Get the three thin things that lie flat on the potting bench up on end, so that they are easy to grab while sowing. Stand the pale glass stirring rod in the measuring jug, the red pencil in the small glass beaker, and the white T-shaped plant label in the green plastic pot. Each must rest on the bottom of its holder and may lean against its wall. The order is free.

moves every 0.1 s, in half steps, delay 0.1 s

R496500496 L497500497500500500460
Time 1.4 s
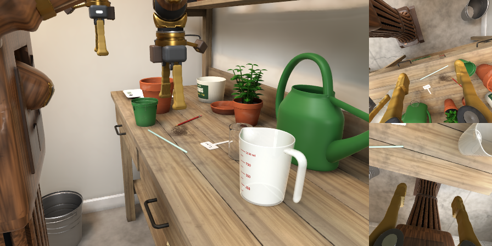C518 R493547421500600500534500406100e491476346 L437524480498600499466500594100e403432420

R494498489 L501502499500502500460
R492498476 L507510498500508500460
R487498447 L521526501500518500460
R479498413 L537544499500530500460
R473498385 L552562499501540499476
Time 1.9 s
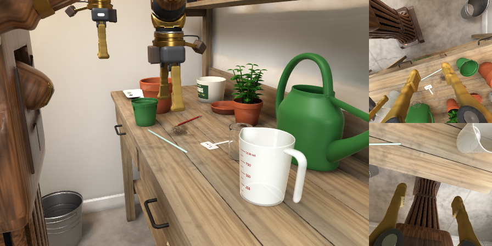C518 R492547417500600500534500406100e492476343 L439527480498600499471500596043e404432421

R469498365 L561572499500546497500
R467498358 L566578499500548497500
R466498360 L568580500500550497500
R471498378 L568582500500550497500
R476498405 L569582501500552497500
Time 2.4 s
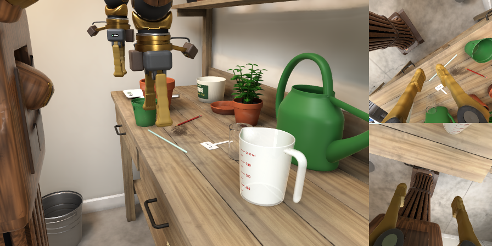C518 R486547392500600501534500406100e494472321 L452541479498600499501501600026e413434432

R483500438 L568584500500552497500e593562567
L569584501500552497500e595570563
L569584501500552497500e593576558
R494498495 L571586500500550497500e590582559
L568586500500550497500
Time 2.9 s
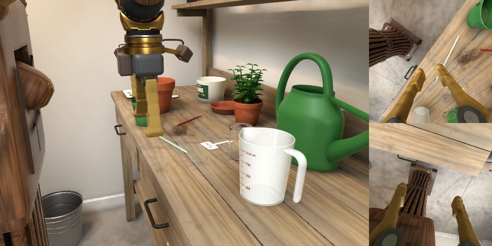C518 R484547382500600500534500406100e493471309 L465556479498600499532501595026e426443444

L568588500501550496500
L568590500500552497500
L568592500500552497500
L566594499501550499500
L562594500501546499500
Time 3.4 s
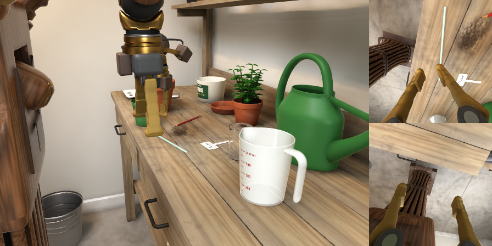C518 R484547382500600500534500406100e493471309 L480576479499600499565501576026e438456453

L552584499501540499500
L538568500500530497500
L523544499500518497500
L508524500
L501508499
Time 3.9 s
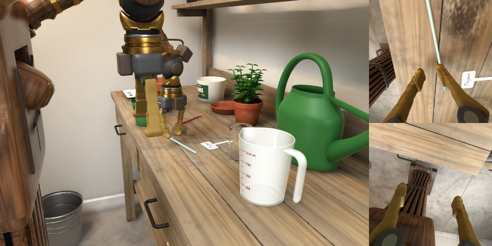C518 R484547382500600500534500406100e493471309 L490590479499600499580501559026e447471458

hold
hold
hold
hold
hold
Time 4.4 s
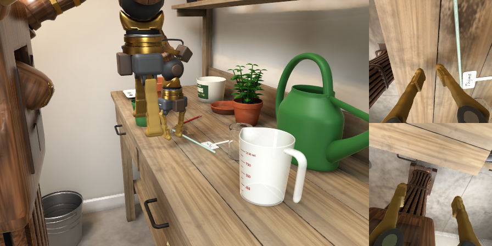C518 R484547382500600500534500406100e493471309 L490591479500600500581500559026e448472458

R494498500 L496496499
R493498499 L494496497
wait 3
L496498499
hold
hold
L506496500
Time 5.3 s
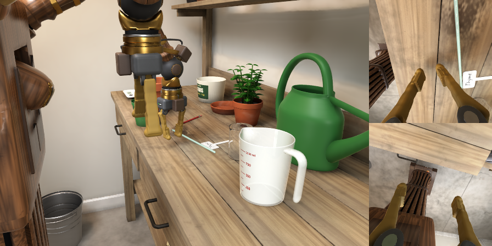C518 R484547382500600500534500406100e493471309 L490590479500600500581500559026e448472458

L521496501501502499500
L551494501
L577492503
L593494502500502500500
L596498502
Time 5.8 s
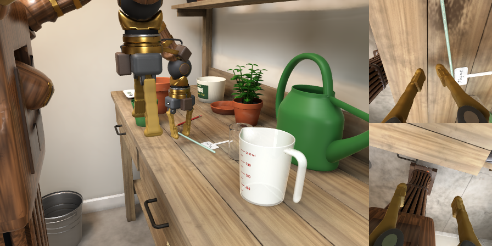C518 R484547382500600500534500406100e493471309 L496590480500600500581500558026e449474457

L579502502
L557502501501502499500
L530502500
hold
hold
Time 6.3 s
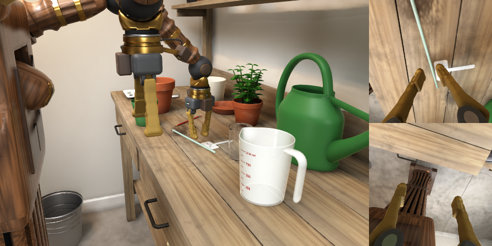C518 R484547382500600500534500406100e493471309 L511590480499600500582500557026e454485455

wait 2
L494498497
hold
L492496503
L485496511
L474494528
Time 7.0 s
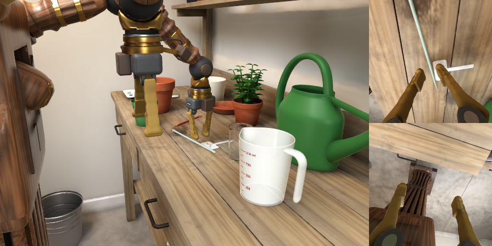C518 R484547382500600500534500406100e493471309 L512590480500600500582500557026e454485455

L457492550
L445492569e488524549
L437496578e485526554
L441500570e486530550
L453504554e493536540
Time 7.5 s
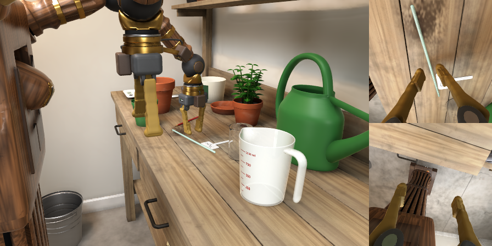C518 R484547382500600500534500406100e493471309 L505589490500600500582500557026e451482461

L467502535e498538528
L480502519500500500500e505540515
Le510542507
L493498502
hold
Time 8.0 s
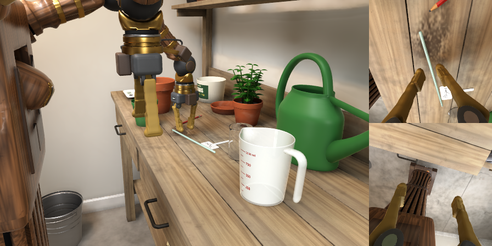C518 R484547382500600500534500406100e493471309 L499590498500600500582500557026e448482467

hold
hold
L496510499500500500491
L496522499
L494540497
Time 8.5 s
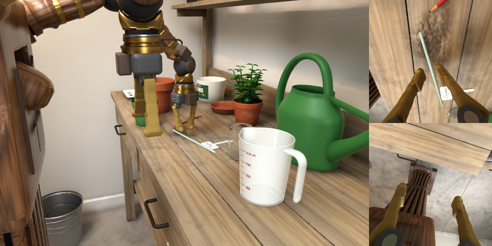C518 R484547382500600500534500406100e493471309 L499591498500600500582500557019e449482466

L494548497
L494546497500498500500
L496536499
hold
hold
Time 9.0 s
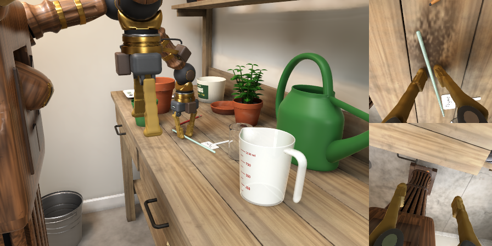C518 R483547381500600500534500406100e493471309 L499597498500600500582500557016e450488468

hold
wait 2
L494520497500500500492
L494520497500500500492
L494520497500500500492
L497518500500500500496
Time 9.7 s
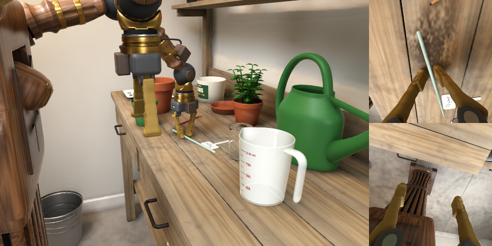C518 R483547381500600500534500406100e493471309 L499598497500600500582500557010e450488468

hold
hold
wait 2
L496514499
L496512499
L496506499
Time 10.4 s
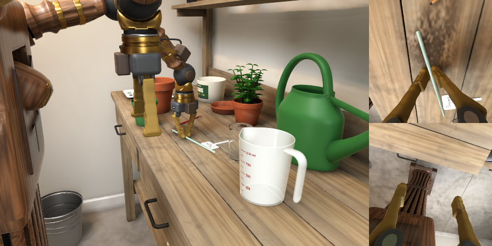C518 R483547381500600500534500406100e493471309 L499598497500600500582500557005e450488468

L496500499
L496496499
L496492499
L496484499
L497474497
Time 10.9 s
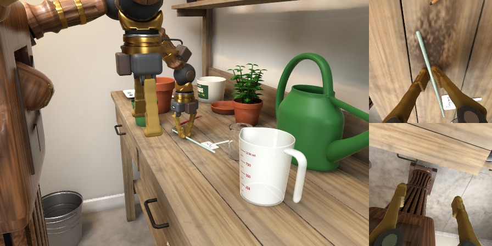C518 R484547382500600500534500406100e493471309 L499598497500600500582500557005e450488467

L497470497
L497470497
L496478499
hold
hold
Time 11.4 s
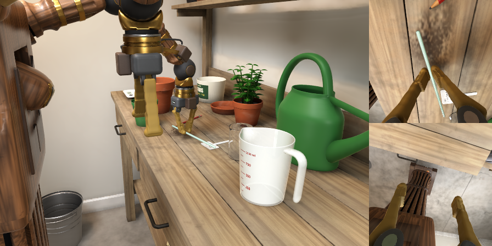C518 R484547382500600500534500406100e493471309 L499593497500600500582500557005e449484467

hold
hold
L497488497
L497474494500502497500
L500446492503504497500
L504420487504508496500
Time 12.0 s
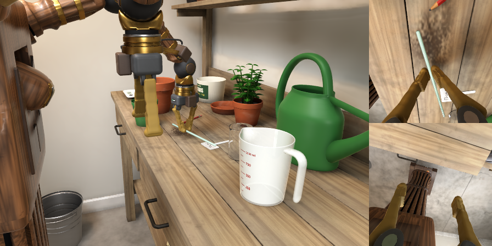C518 R484547382500600500534500406100e493471309 L500591497500600500582500557005e449483467

L509390481507512493500
L513370474508518491500
L520362464512524487500
L524364457516530485500e487438447
L528374449519534482500e488444440
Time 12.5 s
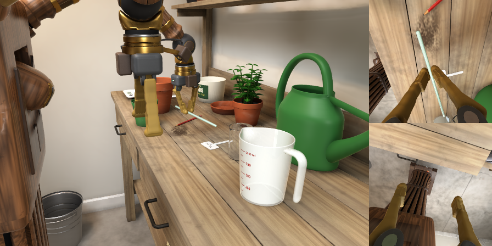C518 R484547382500600500534500406100e493471309 L502572494506600504587493550005e443467461

L533384443520538481500e489454441
L534398439522540479500
L536408438522542479500
L537420436523544478500
L537428436523544478500
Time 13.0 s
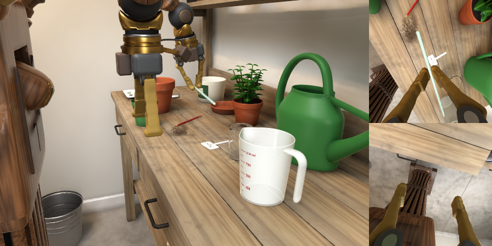C518 R484547382500600500534500406100e493471309 L509550483521597514594476525005e436452448

L537436436523544478500
L537440436523542478500
L537444436523542478500
L538448435523542478500
L538452435523544478500
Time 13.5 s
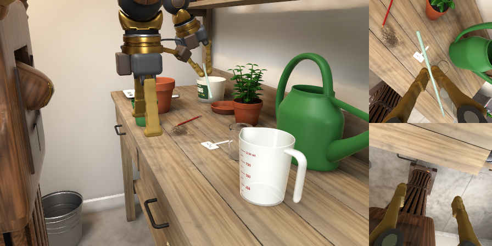C518 R484547382500600500534500406100e493471309 L516537471540589520592461492005e429445439

L538454435523544478500
L537458433523544478500
L537460433523542478500
L537462433522542476500
L537464433522542476500
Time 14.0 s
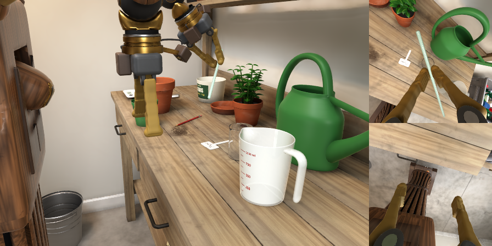C518 R484547382500600500534500406100e493471309 L523529460557580519580452463005e426442433

L535466432523544478500
L535468432523544478500
L535470432523544478500
L535472432523544478500
L537474431522544476500
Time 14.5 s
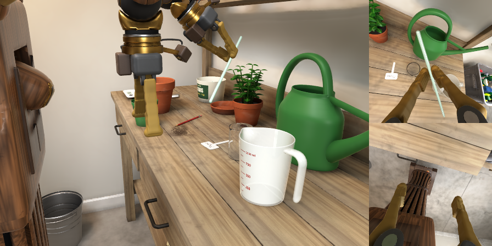C518 R484547382500600500534500406100e493471309 L532523446574567511555450433005e425441429

L535474429522544476500
L535476429522544476500
L534478428523544478500
L533480429523544478500e550536538
L533480429523544478500e550540543
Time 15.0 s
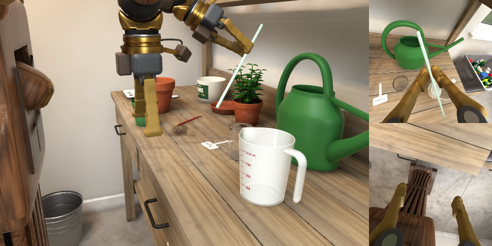C518 R484547382500600500534500406100e493471309 L539518433584554497525456414005e427442428

L533482429522544476500e553542549
L533486429523544478500e556548549
L531486428522544476500
L531488425523544478500
L528490425520544478500
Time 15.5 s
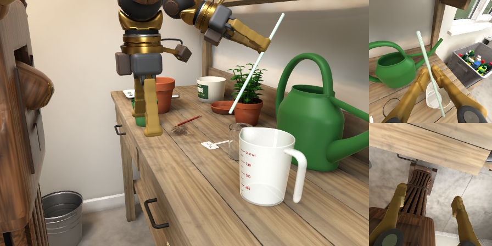C518 R484547382500600500534500406100e493471309 L546515420588543479493469405005e432446431

L527492424522544479500
L525498425522544479500
L524502427523544478500
L521508433520542478500
L517510440518538481500
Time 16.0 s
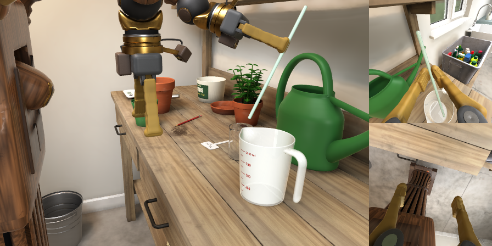C518 R484547382500600500534500406100e493471309 L553514406584535459462486409005e439452436

L511510453514528485500
L504510466509520490500
hold
hold
hold
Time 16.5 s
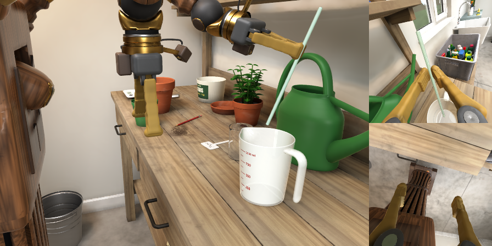C518 R484547382500600500534500406100e493471309 L557516398579532447445499417005e445460440

hold
hold
L490516496e527542512
L490536496
L490572496499500499500
L490600496
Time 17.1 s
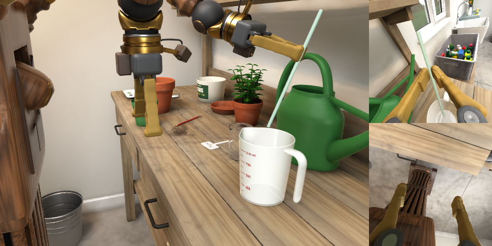C518 R484547382500600500534500406100e493471309 L557518397579531447444499417005e446461441

L490624496e560600503
L490634496500500497500e558612505
L491632498e556618508
L490622496
L490598496
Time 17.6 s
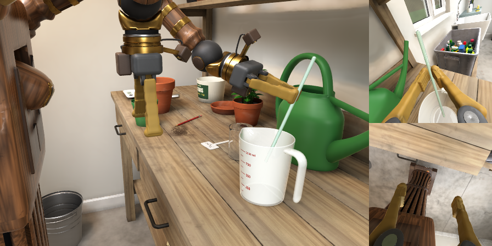C518 R484547382500600500534500406100e493471309 L557540398579530447444500417005e453473440

L490574496499500499500
L491550498
L490532496
L491516495
hold
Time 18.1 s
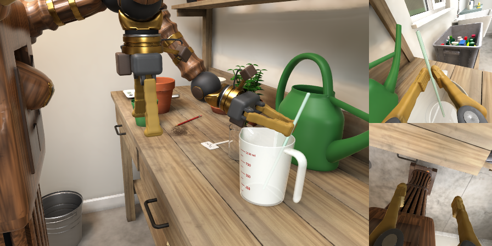C518 R484547382500600500534500406100e493471309 L557555398579530447444500417005e458484440

L493500496
hold
hold
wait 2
L493496496500500500520
hold
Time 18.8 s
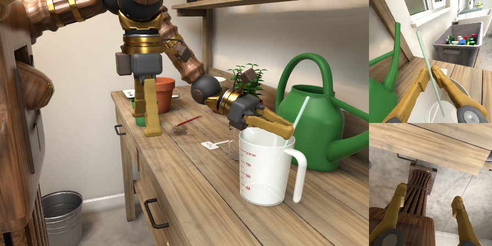C518 R484547382500600500534500406100e493471309 L557557398579530447444500417005e458485440

hold
hold
hold
L486496498
L478492504
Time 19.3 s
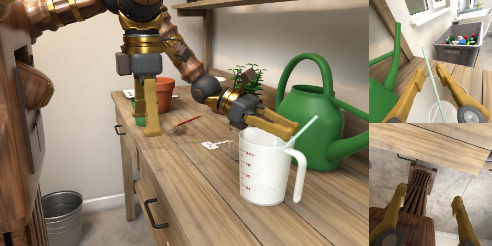C518 R484547382500600500534500406100e493471309 L557557398579530447444500417026e458485440

L464486516
L452480529499498501500
L441478549499492507500e485470522
L435476568501486514500e478454518
L434478583501478523500e474446511
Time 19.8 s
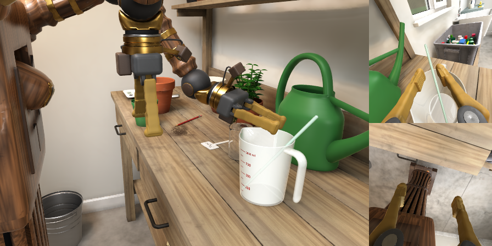C518 R484547382500600500534500406100e493471309 L550554404580531449446499416026e455479442

L440480594500470530500e472444501
L446486600501466534500
L452490600501464537500
L456496598500464538500
L459500595500462538500
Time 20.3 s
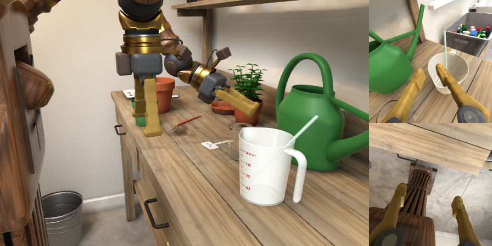C518 R484547382500600500534500406100e493471309 L541551423581548466466491407026e448464441

L460504594500462538500
L463508591502464540500
L463512588502464540500
L464516589503464538500
L464520589503462538500
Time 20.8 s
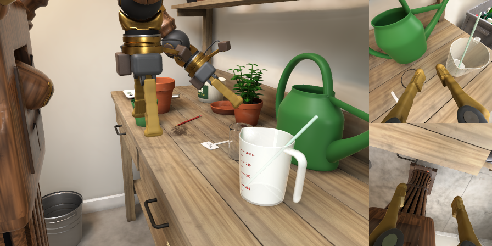C518 R484547382500600500534500406100e493471309 L535552443572568486493486401026e441457446

L467524589501462537500
L465532588501462537500e508558589
L467540589501464537500e517568579
L465550588501464537500e528576564
L467562586500464538500e539588552
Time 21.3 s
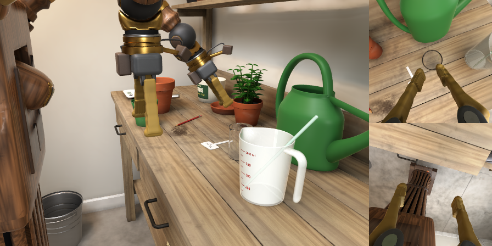C518 R484547382500600500534500406100e493471309 L529558461554584503522490403026e439459458

L468580582501464537500e547600541
L472598575501468534500e554614530
L474612560503474527500
L479616546501480520500
L484600529502486513500
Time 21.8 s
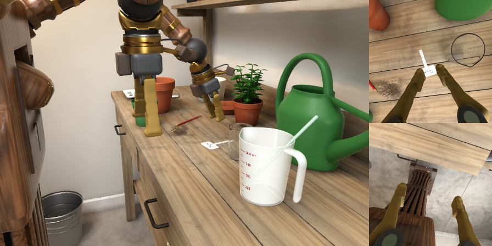C518 R484547382500600500534500406100e493471309 L525576477532594513544498410026e444471464

L488576516
L492544506
hold
hold
hold
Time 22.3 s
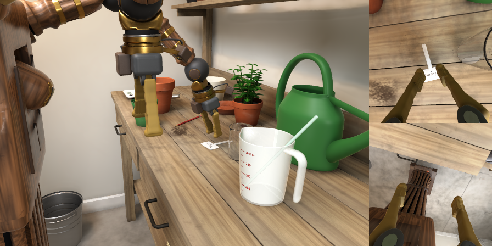C518 R484547382500600500534500406100e493471309 L524588480527595515548500412026e449482465

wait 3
L497508497500498500500
L496520499
L494536500500496500500
L494544500
L496540499
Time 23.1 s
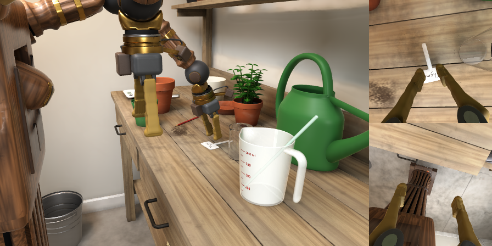C518 R484547382500600500534500406100e493471309 L524591481526595515549500413026e450485465

L494530497
L487516499
L473506500
L451504506
L428504513
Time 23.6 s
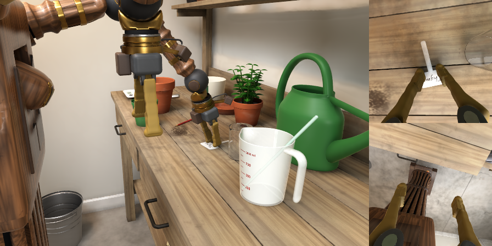C518 R483547382500600500534500406100e493471309 L523596481527595516550500413026e452488465

L410504518
L397504520
L393506518
L392506520
L390506519
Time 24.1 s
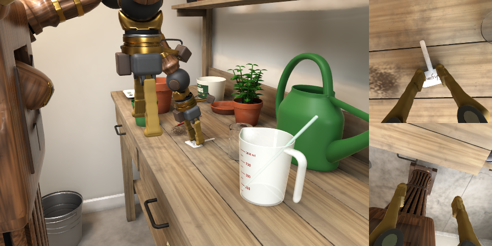C518 R484547382500600500534500406100e493471309 L508596485527595516550500413026e448479465

L390506519
L390506519
L390506519499502501500
L390506519
L390506519
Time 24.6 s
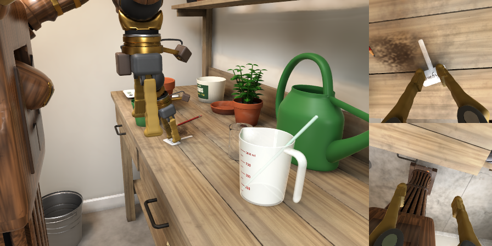C518 R484547382500600500534500406100e493471309 L488596490527595516550500413026e446473463

L389506520
L390504519
L395504517500502503500e487512534
L403504517
L420504513
